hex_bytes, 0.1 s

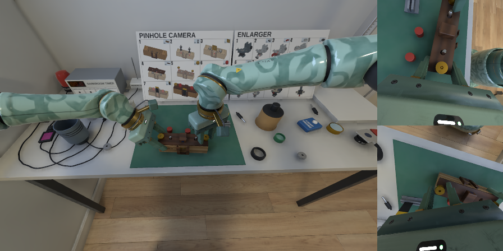R 58 404 295, 1 100 0, -87 0 -50, 31. L -87 434 303, 61 79 -2, -4 0 -100, 48. Base. Head 2 49. Camera 472, 0 76 66, 100 0 0

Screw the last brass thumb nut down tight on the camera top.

8008008007FE8028C3B81800800800800800800EC2800800800800800
